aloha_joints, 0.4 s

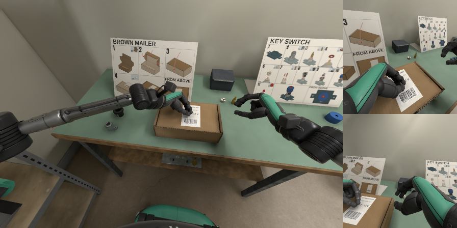R joints -5 65 -9 133 19 -27 80, 477 -170 963, 40 59 -70, 90 -13 41, 14, tips 15 32 125, 24 61 126, 7 62 125, -10 41 66, -21 39 59. L joints 60 49 -72 112 53 -37 69, 488 3 901, -11 -64 -76, -99 17 0, 0, tips 16 -41 124, 24 -50 125, 6 -49 124, -10 -41 61, -21 -40 55. Torso joints 260. Base. Head 9 43. Camera 127 12 1309, 64 11 -76, 15 -99 -2
[1.040, 0.856, -1.255, 1.948, 0.933, -0.647, 1.203, 0.00, 0.016, -0.041, 0.124, 0.024, -0.050, 0.125, 0.006, -0.049, 0.124, -0.010, -0.041, 0.061, -0.021, -0.040, 0.055, -0.088, 1.142, -0.154, 2.324, 0.329, -0.466, 1.402, 0.15, 0.015, 0.032, 0.125, 0.024, 0.061, 0.126, 0.007, 0.062, 0.125, -0.010, 0.041, 0.066, -0.021, 0.039, 0.059, 0.260, 0.000, 0.000, 0.000, 0.149, 0.759]

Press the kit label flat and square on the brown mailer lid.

[1.072, 0.789, -1.263, 1.806, 1.028, -0.619, 1.089, 0.00, 0.016, -0.045, 0.123, 0.023, -0.049, 0.125, 0.006, -0.049, 0.125, -0.010, -0.042, 0.061, -0.021, -0.040, 0.055, -0.086, 1.142, -0.155, 2.324, 0.330, -0.467, 1.402, 0.14, 0.015, 0.033, 0.124, 0.024, 0.061, 0.126, 0.007, 0.062, 0.125, -0.010, 0.041, 0.066, -0.021, 0.039, 0.060, 0.260, 0.000, 0.000, 0.000, 0.147, 0.759]
